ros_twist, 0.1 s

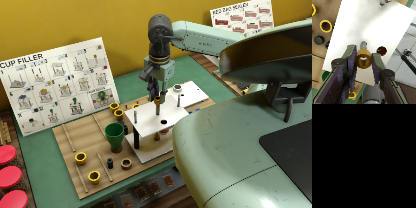R 573 48 242, 0 0 -100, -87 -50 0, 22. Base. Camera -91 338 864, 68 -29 -67, -38 -93 2

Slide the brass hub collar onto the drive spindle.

twist: {linear: {x: 0.000, y: 0.003, z: -0.071}, angular: {x: 0.00, y: 0.00, z: 0.00}}
gripper: {position: 0.000}
cmd_vel: {linear: {x: 0.000, y: 0.000}, angular: {z: 0.00}}
